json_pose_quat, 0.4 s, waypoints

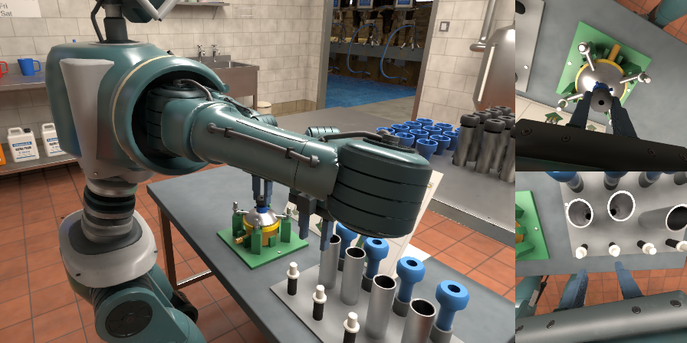R 300 -280 184, 0 0 -100, 17 -99 0, 44. L 359 1 136, 0 0 -100, -22 98 0, 30. Base. Camera -132 -722 601, 50 76 -40, 84 -55 1
{"right": {"position": [0.300, -0.280, 0.184], "rotation": [0.002, -0.996, -0.086, -0.001], "gripper": 0.044}, "left": {"position": [0.359, 0.001, 0.136], "rotation": [0.000, -0.108, 0.994, 0.000], "gripper": 0.030}, "base": [0.000, 0.000, 0.000]}

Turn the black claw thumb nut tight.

{"left": {"position": [0.358, 0.002, 0.135], "rotation": [0.001, 0.338, 0.941, 0.001], "gripper": 0.000}}
